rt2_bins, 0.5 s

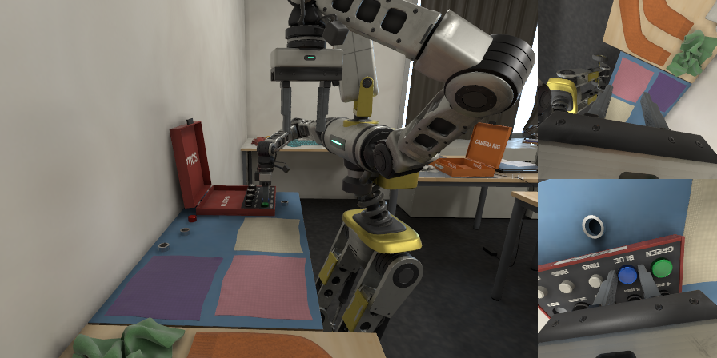R 281 -305 43, 1 0 -100, 20 98 0, 37. L 314 337 412, 0 0 -100, 100 -2 0, 50. Base. Camera 461 841 466, -16 -95 -28, -99 17 0

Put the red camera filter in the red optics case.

0 128 128 140 128 128 128 170 128 128 128 128 128 128 140 128 128 128
